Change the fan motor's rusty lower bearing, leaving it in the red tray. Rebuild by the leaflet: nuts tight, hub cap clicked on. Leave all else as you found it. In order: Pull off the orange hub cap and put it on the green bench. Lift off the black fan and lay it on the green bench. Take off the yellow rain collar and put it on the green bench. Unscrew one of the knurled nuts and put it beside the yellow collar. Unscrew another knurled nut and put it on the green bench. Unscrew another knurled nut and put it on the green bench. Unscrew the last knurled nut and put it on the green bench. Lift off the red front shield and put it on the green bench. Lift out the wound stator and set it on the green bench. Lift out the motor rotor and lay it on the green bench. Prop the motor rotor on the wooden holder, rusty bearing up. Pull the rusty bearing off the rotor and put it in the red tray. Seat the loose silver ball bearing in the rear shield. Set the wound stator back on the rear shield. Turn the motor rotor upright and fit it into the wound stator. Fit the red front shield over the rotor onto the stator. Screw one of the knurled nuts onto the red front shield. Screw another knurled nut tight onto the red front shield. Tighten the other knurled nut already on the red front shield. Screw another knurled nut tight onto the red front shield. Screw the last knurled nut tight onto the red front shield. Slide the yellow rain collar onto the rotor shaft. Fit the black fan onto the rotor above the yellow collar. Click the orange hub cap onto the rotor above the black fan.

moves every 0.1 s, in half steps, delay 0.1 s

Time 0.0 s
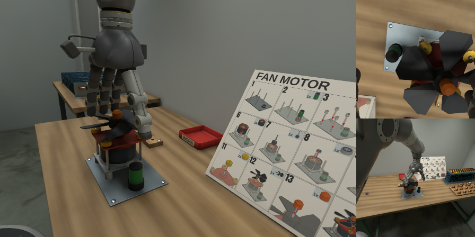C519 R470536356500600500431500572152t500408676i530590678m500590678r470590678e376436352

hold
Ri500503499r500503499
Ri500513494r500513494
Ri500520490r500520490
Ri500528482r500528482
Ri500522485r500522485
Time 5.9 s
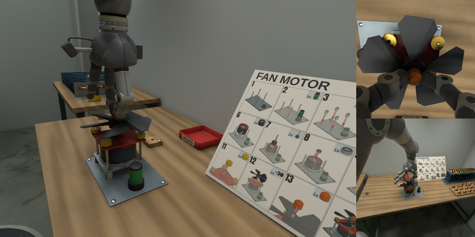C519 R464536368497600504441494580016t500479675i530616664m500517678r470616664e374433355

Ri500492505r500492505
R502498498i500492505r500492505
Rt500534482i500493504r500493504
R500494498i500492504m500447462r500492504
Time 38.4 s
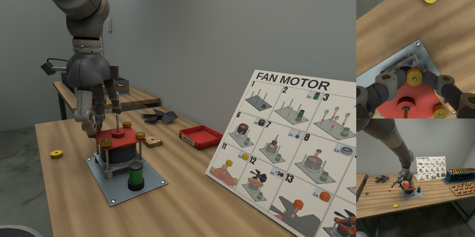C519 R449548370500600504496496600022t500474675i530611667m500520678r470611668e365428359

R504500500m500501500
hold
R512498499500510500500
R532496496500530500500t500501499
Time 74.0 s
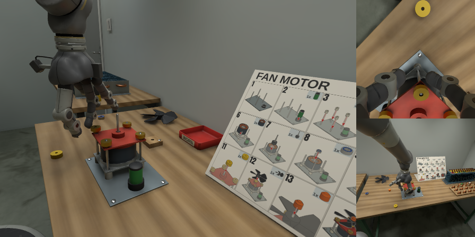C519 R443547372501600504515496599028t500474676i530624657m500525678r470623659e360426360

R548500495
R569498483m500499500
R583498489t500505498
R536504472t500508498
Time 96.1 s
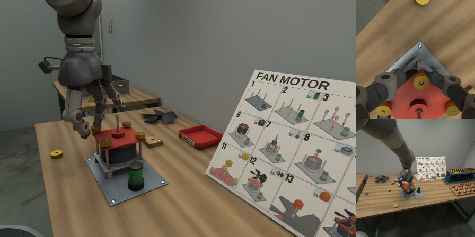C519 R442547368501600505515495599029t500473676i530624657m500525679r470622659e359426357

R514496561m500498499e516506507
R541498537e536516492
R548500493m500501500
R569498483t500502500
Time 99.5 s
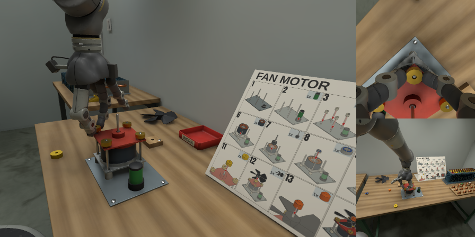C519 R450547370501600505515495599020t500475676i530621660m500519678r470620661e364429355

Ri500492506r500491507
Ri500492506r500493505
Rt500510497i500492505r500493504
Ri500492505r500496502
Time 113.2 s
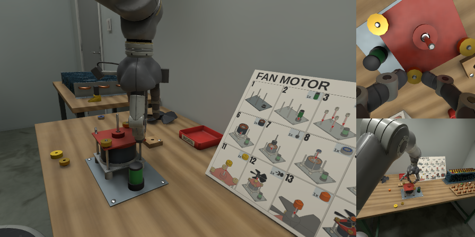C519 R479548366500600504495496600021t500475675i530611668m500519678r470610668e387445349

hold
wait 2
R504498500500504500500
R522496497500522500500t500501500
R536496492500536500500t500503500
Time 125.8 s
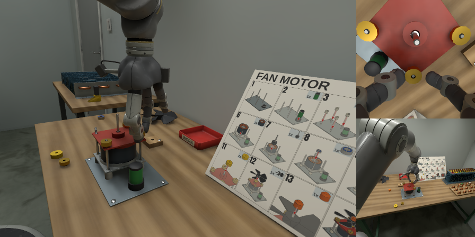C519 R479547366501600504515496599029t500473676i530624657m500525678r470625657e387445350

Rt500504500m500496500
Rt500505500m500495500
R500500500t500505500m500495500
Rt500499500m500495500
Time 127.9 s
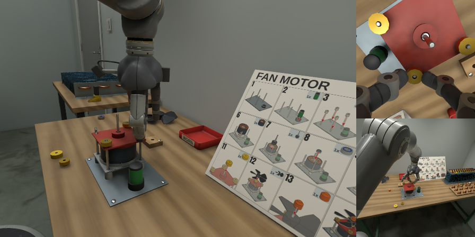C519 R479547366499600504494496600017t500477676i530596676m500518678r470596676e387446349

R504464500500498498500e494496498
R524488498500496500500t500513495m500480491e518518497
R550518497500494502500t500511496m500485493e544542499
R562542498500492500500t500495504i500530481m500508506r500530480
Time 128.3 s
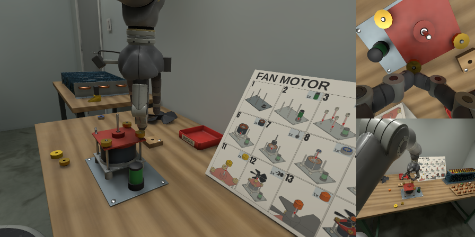C519 R485544366499600504491496600000t500487672i530595676m500505673r470595676e391449349

R540532499t500497504m500505505
R512512499t500498503m500504504
Rt500502501m500498501
Rt500504500
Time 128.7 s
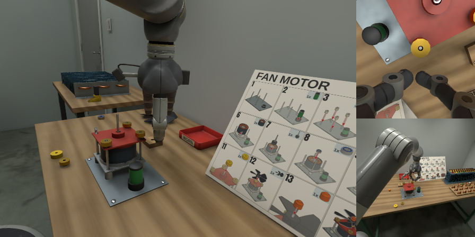C519 R490548366500600505489495599003t500484676i530623658m500510678r470623658e396454349

Rt500505500m500497500
Rt500494500m500509500
Rt500485500m500517500
Rm500516500
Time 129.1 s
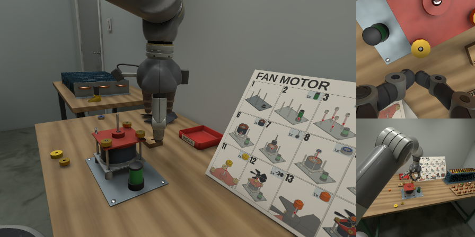C519 R490548366500600505489496599009t500483676i530624657m500515678r470625657e395454349

hold
hold
hold
R496498500500504500500
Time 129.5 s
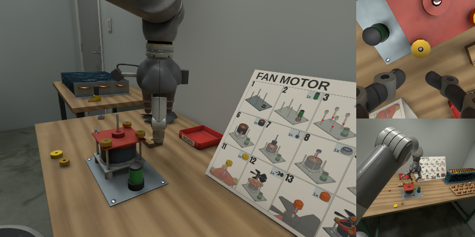C519 R490548365500600505489496599029t500473676i530624657m500525678r470625657e395454349

R480494497500518500500
R466492494500528500500
R462494498500532500500
R466500504500528502500
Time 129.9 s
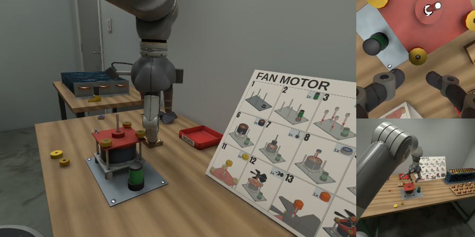C519 R484547365501600504508496600030t500472676i530624657m500525678r470625657e390448349

R472502506500516502500
R478502503
hold
hold
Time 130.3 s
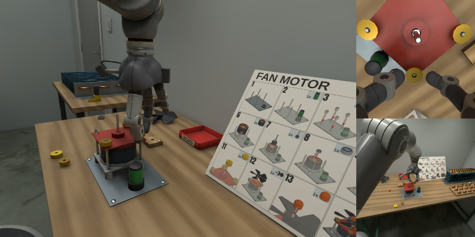C519 R479547366501600504515496599030t500472676i530624657m500525678r470625657e387445349

R500500500t500501500m500499500
Rt500505500m500495500
hold
Rt500505500m500495500
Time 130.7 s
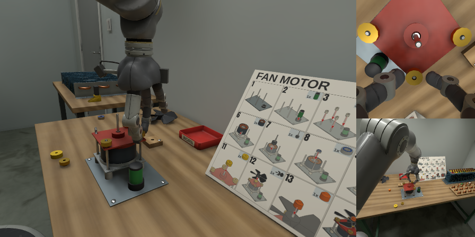C519 R479547366500600504515496599026t500474676i530624657m500523678r470625657e387445349

Rt500499500m500495500
Rm500495500
Rt500505498i500499501m500493497r500499501
Rt500514495i500495504m500484493r500494505
Rt500519493i500493506m500478490r500493506
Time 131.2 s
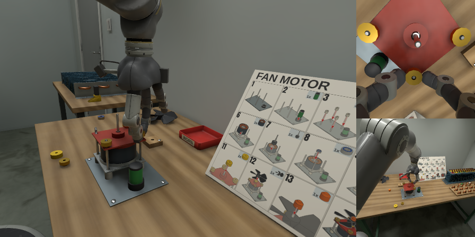C519 R479547366500600504515496599020t500475676i530623658m500518678r470623658e387445349

R500498500t500515495i500493506m500482493r500492506
Rt500513496i500492506m500483493r500492506
Rt500509498i500492506m500489496r500492506
Ri500492506r500492505
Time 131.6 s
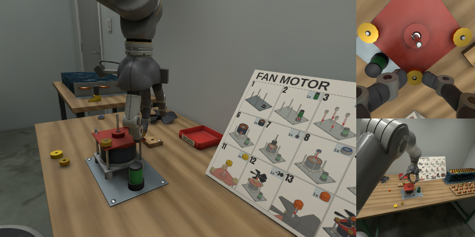C519 R479547366500600504515496599019t500476676i530613667m500518678r470612666e387445349

Ri500492505r500492505
Rt500509497i500492505r500492505
Rr500492505
R500498502i500494503r500492505
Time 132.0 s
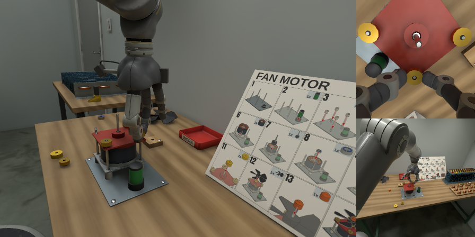C519 R479547366500600504515496599019t500476676i530605672m500518678r470604672e387445349

Rr500491504
Ri500495502r500494503
Rt500512496i500495502m500485494r500496502
Rt500514495i500495502m500482493r500498501
R500498502500496500500t500517493m500478490
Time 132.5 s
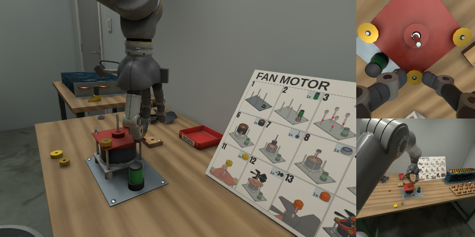C519 R479547366500600504515496599018t500476676i530597675m500518678r470596676e387445349

R500496502500486500500t500518493m500476489
R500494502500478500500t500519492m500474488
R500492502500474500500i500499501
R500490502500476500500
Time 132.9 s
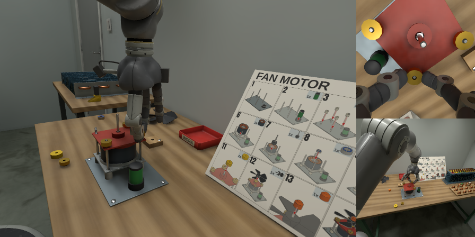C519 R479547366500600504503496600017t500477676i530596676m500517677r470594676e387446349

R500490502500486500500
R500490502
R500490502
hold
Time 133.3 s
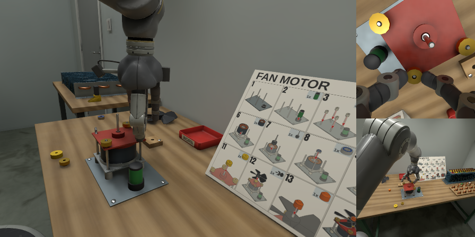C519 R479547366499600504494496600017t500477676i530595677m500517677r470594676e387446349

hold
Rt500518493m500480491
Rt500511496m500481490
hold
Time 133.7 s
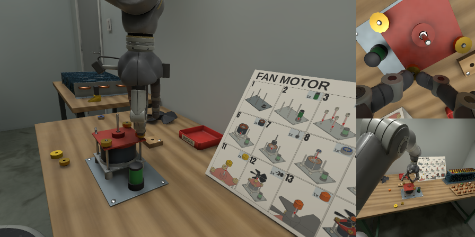C519 R479545366500600504494496600002t500485673i530595677m500511675r470595676e387445349

hold
R500500500500500500500
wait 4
Rt500505498i500508496m500488494r500508496
Rt500495501i500520488m500503500r500517491
Rt500487503i500521487m500514503r500527483
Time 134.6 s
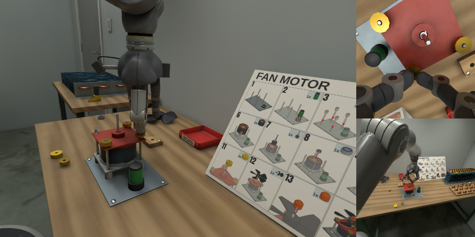C519 R479545366500600504494496600003t500485673i530602673m500511675r470601673e387445349

Rt500486503i500516489m500516503r500522485
Rt500485503i500514490r500514489
Ri500510492m500506501
Rt500497501r500503497
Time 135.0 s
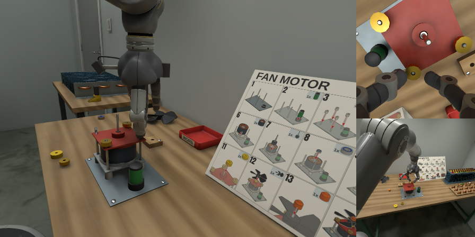C519 R480545366500600504494496600030t500472676i530620661m500525678r470623659e387445349

R500502500500504500500t500501500
R500510500500524500500
R500518498500540500500
R500514498500528500500
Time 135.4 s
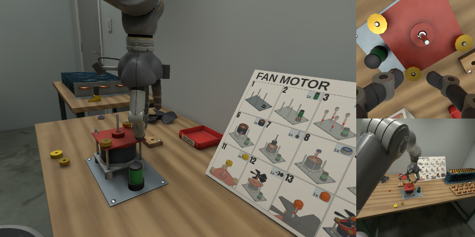C519 R480546366500600504506496600032t500471676i530625657m500526678r470625657e387445350

R498504498502510500500t500504500m500495500
Rt500505500
R500498500t500505500m500494500
Rt500502500m500494500
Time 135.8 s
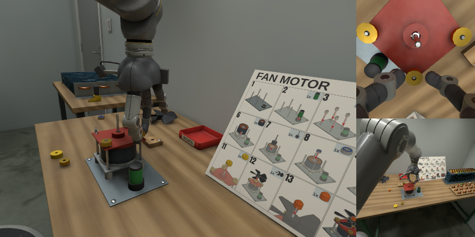C519 R479548366500600505515495599025t500474676i530625657m500522678r470625657e387445350

Rt500499500m500494500
Rm500494500
R500500500t500505499i500499501m500495498r500499501
Rt500511497i500494505m500489495r500495505
Rt500516495i500493506m500482492r500493506
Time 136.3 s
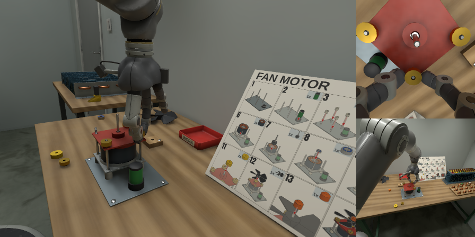C519 R479548366500600505515495599019t500475676i530622659m500518678r470623659e387445350

Ri500492506m500481491r500493506
Rt500515495i500492506m500480491r500492506
Ri500492506r500492506
Ri500492505r500492506
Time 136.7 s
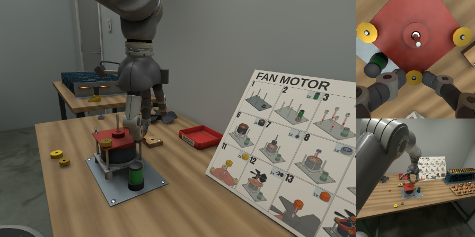C519 R479548366500600505515495599018t500476676i530614666m500517678r470615665e387445350

Ri500492505r500492505
Ri500492505r500492505
R500498500500498500500i500492505r500492505
R500498500500488500500i500492505r500492504
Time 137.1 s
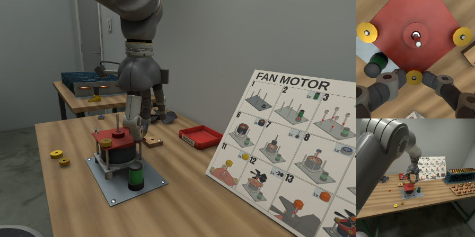C519 R479548366500600505514495599018t500476676i530604672m500517678r470605671e387445350

R500496500500478500500i500492504
R500494500500474500500
R500494502500476500500t500513495i500496502m500482492r500495502
R500492500500486498500t500514495i500497501m500480491
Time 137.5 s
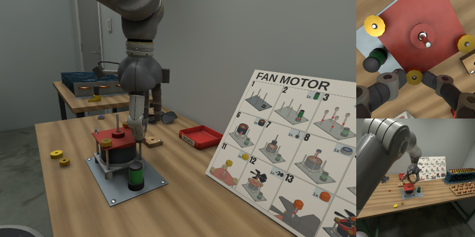C519 R479547366499600505496495600018t500476676i530597676m500517678r470598675e387446349

R500490500
hold
R500492500500500500500
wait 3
R498492500500486500500
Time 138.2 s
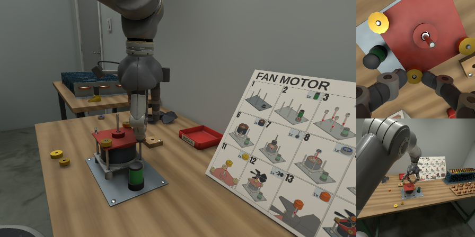C519 R480547366500600505494495600018t500477676i530594676m500518678r470595676e387446349

R498492500500474500500
R498494500500482500500
hold
hold
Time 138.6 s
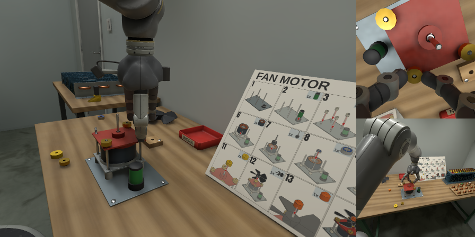C519 R479547366499600505482495598018t500477676i530594676m500518678r470595676e387446348

R500498500500504500500t500510496m500484494
R500500500500508500500t500503499m500495498
Rt500499500m500501500
R498500500500506500500t500498500m500502500
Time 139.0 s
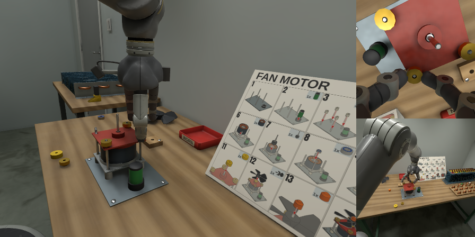C519 R479547366499600505485495599019t500476676i530594676m500518678r470595676e387446348

R498502500500528500500t500497500m500503500
R500504500500550500500t500496500m500504500
R500504502500558500500t500495500i500514493m500506500r500514493
R500504500500554500500t500497500i500517491m500504500r500520489
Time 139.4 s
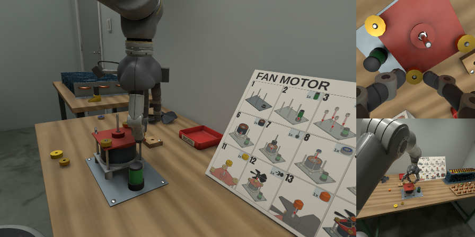C519 R480548366501600505517495598028t500472676i530597675m500523678r470597675e387445351

R498502500500534500500i500517490r500522486
Rt500505500i500520485m500494500r500519486e500502496
R500500500
Rt500501500
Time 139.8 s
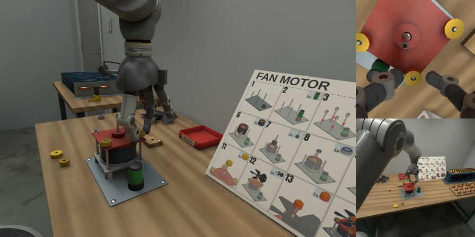C519 R479548366502600504532495595028t500472676i530617663m500523679r470621660e386445351

Rm500494500
Ri500502499m500494500
Rm500494500
Rt500507498i500499501m500492497r500499500
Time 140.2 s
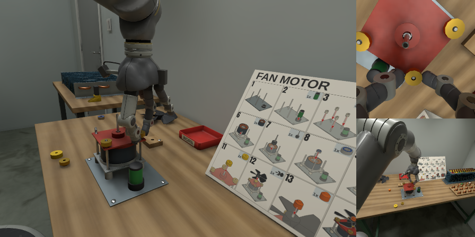C519 R480548366502600504532495595022t500472676i530625656m500517679r470625657e386445351

Rt500515495i500494506m500482491r500496504
Rt500520493i500493506m500475487r500493506
Rt500522492i500492506m500471485r500492506
Rt500523491i500492506m500468483r500492506
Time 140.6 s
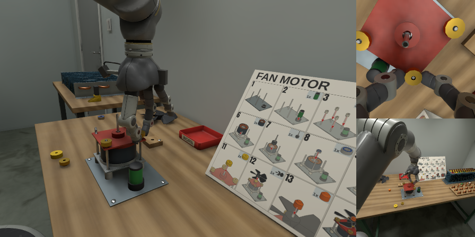C519 R480548366502600504532496595018t500474676i530620661m500516678r470620661e386445351

Rt500526489i500492506m500464479r500492506
Rt500528487i500492505m500460476r500492505
R496498500500498502500t500529487i500492505m500459475r500492505
R496498500500486502500i500492505r500492505
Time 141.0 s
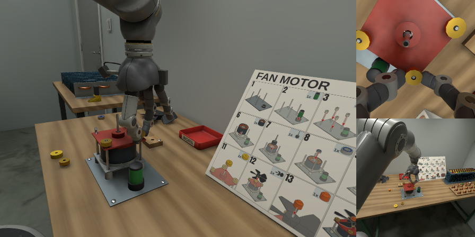C519 R480548366502600504531496595017t500475675i530610668m500515678r470610668e387445351

R496496502502472500500i500492505r500492505
R498494500502466500500i500492505r500492505
R498494500500464500500i500493504r500493504
R498494500500464500500
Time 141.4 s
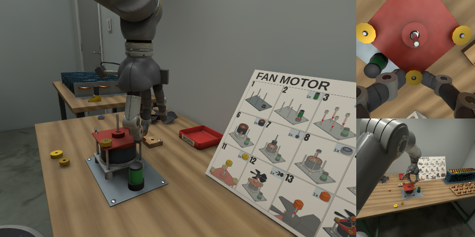C519 R480547366501600504506496600017t500476675i530600674m500515678r470600674e387445349

R498494500500468500500
R500496500500480500500
hold
Rt500526489i500499500m500461477r500498500
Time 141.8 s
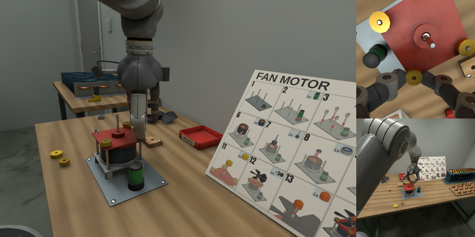C519 R479547366500600505490495599016t500476675i530598675m500515678r470598675e387446348

Rt500520492i500497501m500468483r500497501
Rt500515495i500495502m500476489r500495502
Rt500512496m500480491r500495502
Rr500497501
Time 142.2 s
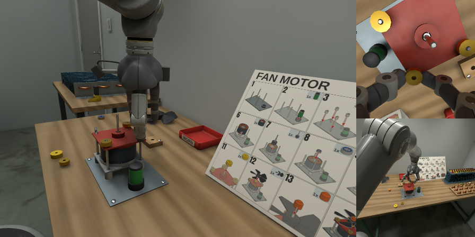C519 R479547366500600505491495599017t500475675i530594677m500516678r470593677e387446348

Ri500499500r500500499
R498496500
R498484500i500501499r500502499
R504474500
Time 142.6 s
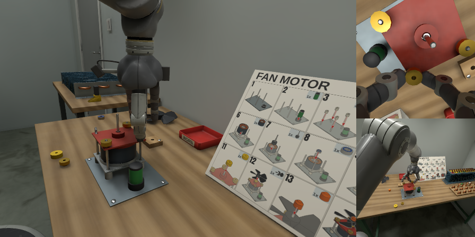C519 R479545366500600505491495599018t500475675i530592677m500516678r470593676e387445349

R526486498500498500500
R550510499500496502500
R564538498500494502500t500514495i500501500m500477490r500501500
R568556498500492500500t500513496m500479491
